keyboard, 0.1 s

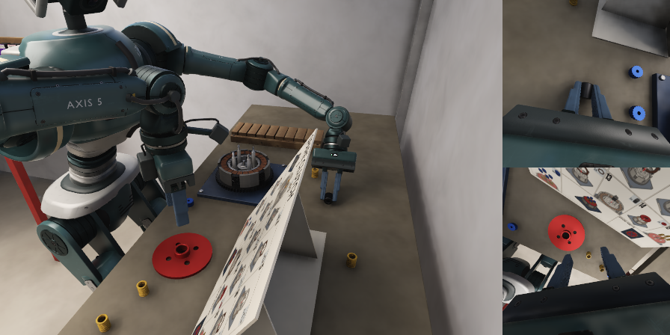R -139 348 443, -1 100 -1, 45 0 -89, 52. L 189 513 687, -19 76 -62, -96 0 29, 20. Base. Camera 531, -2 52 85, 100 3 0

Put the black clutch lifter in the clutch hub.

L> r7 w1 i1 l1 x18
